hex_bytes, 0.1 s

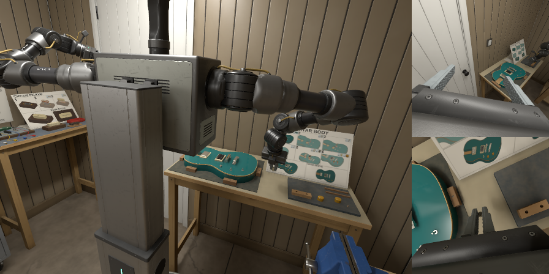R 372 458 896, 25 89 39, 85 0 -53, 10. L -518 -13 1137, 84 29 46, 40 25 -88, 110. Base. Camera 1422, 2 33 94, 100 -6 0

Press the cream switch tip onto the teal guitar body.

7D26A37EC83F7FF790FF9800800800800800800000800800800
